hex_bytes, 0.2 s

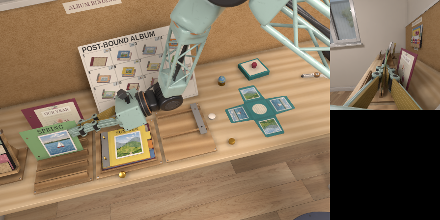R -377 663 503, -96 16 -24, -21 22 95, 1. Base. Camera 778, -8 76 65, 99 11 0

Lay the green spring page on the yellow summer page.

8AA8017AC800800800FF6800800800
